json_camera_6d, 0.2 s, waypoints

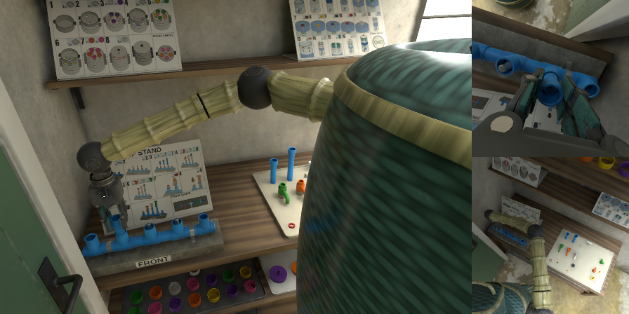R -376 202 826, 3 87 49, -97 14 -18, 31. Base. Camera 722, -4 -87 -48
{"arm": {"position": [-0.376, 0.202, 0.826], "rotation": [0.229, 0.466, -0.854, -0.973, 0.140, -0.185], "gripper": 0.031}, "base": [0.000, 0.000, 0.000]}

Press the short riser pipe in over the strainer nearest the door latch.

{"arm": {"position": [-0.376, 0.208, 0.829], "rotation": [0.229, 0.466, -0.854, -0.973, 0.140, -0.184], "gripper": 0.050}, "base": [0.000, 0.000, 0.000]}
